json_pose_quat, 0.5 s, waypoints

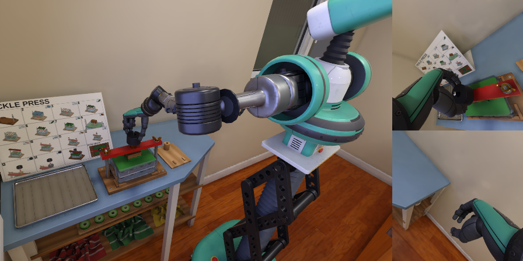R 446 -217 154, -1 0 -100, 98 18 0, 18, tips 15 30 125, 24 63 125, 6 63 126, -10 40 66, -21 39 60. L 431 464 210, -5 21 -98, -97 -26 0, 50, tips 15 -14 125, 24 -78 126, 6 -79 126, -10 -43 56, -22 -42 51. Base. Camera -254 808 718, 60 -61 -52, -63 -76 15
{"right": {"position": [0.446, -0.217, 0.154], "rotation": [0.003, -0.639, -0.769, 0.000], "gripper": 0.018, "thumb": [0.015, 0.030, 0.125], "index": [0.024, 0.063, 0.125], "middle": [0.006, 0.063, 0.126], "ring": [-0.010, 0.040, 0.066], "little": [-0.021, 0.039, 0.060]}, "left": {"position": [0.431, 0.464, 0.210], "rotation": [0.067, -0.789, 0.605, 0.086], "gripper": 0.050, "thumb": [0.015, -0.014, 0.125], "index": [0.024, -0.078, 0.126], "middle": [0.006, -0.079, 0.126], "ring": [-0.010, -0.043, 0.056], "little": [-0.022, -0.042, 0.051]}, "base": [0.000, 0.000, 0.000]}

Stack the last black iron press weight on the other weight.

{"right": {"middle": [0.006, 0.064, 0.125]}, "left": {"position": [0.430, 0.463, 0.212], "gripper": 0.065, "thumb": [0.015, -0.006, 0.125], "index": [0.024, -0.086, 0.126], "middle": [0.006, -0.086, 0.126], "ring": [-0.010, -0.040, 0.059], "little": [-0.021, -0.039, 0.054]}}
